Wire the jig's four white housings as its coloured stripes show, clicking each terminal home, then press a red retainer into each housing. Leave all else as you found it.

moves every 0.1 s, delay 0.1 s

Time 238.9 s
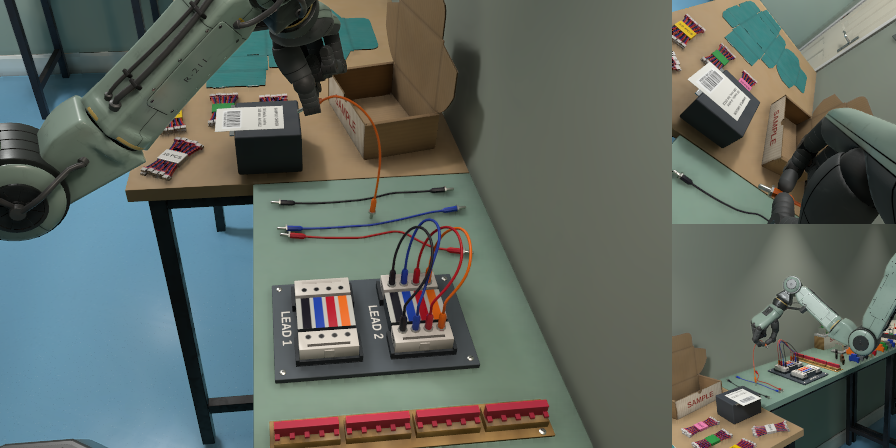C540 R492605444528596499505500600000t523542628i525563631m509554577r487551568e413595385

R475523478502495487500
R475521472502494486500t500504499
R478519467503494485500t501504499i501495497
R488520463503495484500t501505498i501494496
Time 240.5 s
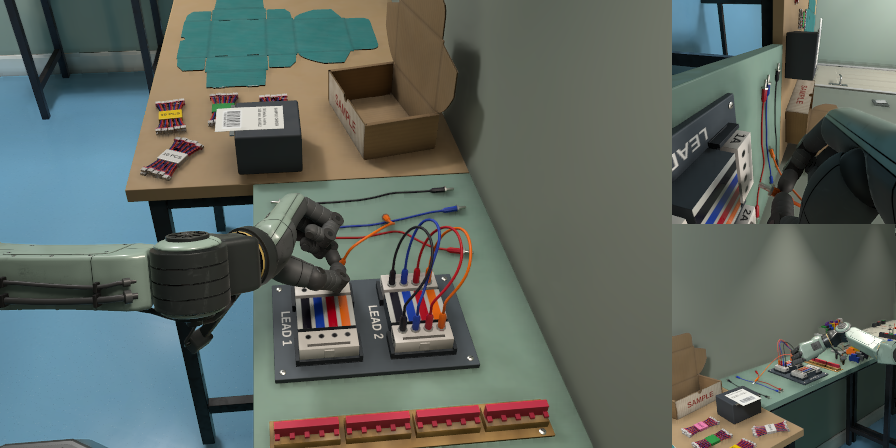C540 R502635399581556520479494598000t523543629i525563630m509554576r487551568e380602369

Rm500500501
Rt500503498
hold
hold
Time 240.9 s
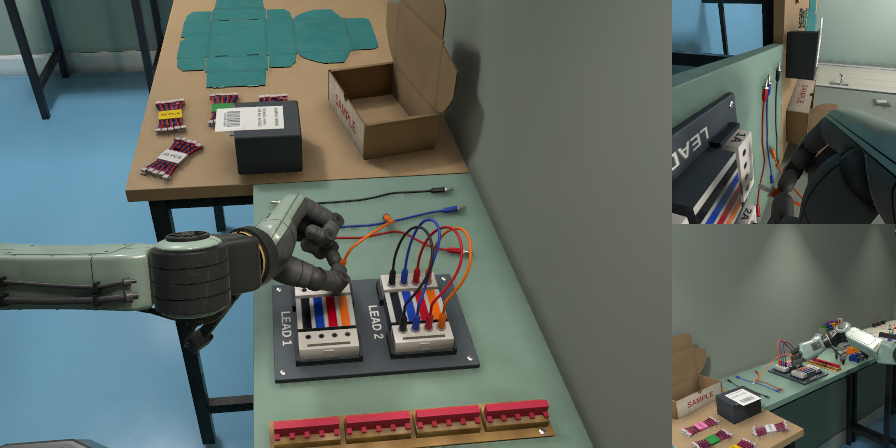C540 R502635399581556520480495598000t523542629i526563631m509554576r487551568e380602369

hold
hold
R500501500500500499500
R500502500501501495500
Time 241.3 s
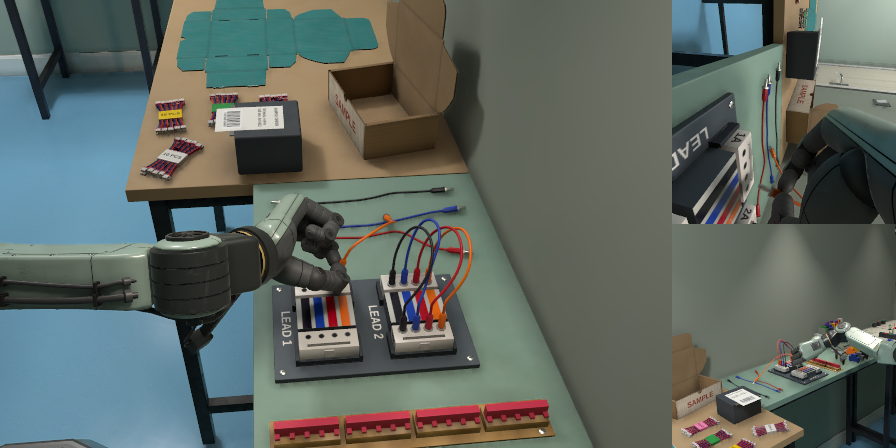C540 R502635399581555520480495598000t523542629i526563631m509554577r487551568e380602369

R500502500502501491500
R500502500503501490500
R500503500503501489500
R500503500503500489500
